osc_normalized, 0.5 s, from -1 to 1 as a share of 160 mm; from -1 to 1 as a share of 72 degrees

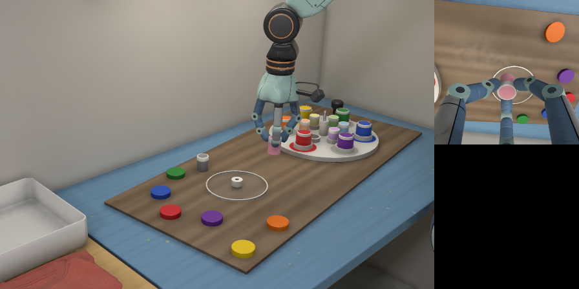R 375 165 144, 0 1 -100, 43 90 1, 23, tips 0 -19 146, 17 10 145, -17 10 146. Base. Camera -228 1122 628, 57 -71 -41, -78 -63 1

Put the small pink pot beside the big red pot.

[0.151, -0.698, 0.042, -0.002, -0.002, 0.013, 0.89, 0.000, -0.009, 0.004, 0.009, 0.006, 0.009, -0.004, 0.008, 0.004, 0.000, 0.000, 0.000]
